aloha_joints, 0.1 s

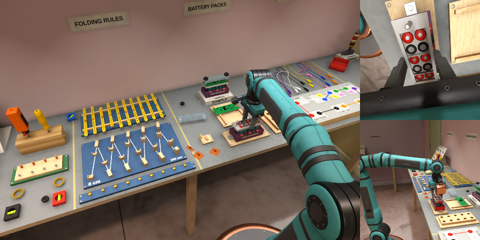R joints 41 -12 110 0 82 74, 417 -303 86, 0 0 -100, 91 -41 0, 51. Camera 63 454 809, 54 -51 -67, -69 -72 -2
[0.707, -0.217, 1.923, 0.003, 1.432, 1.284, 0.46]

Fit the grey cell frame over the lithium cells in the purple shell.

[0.707, -0.217, 1.927, 0.003, 1.427, 1.284, 0.37]
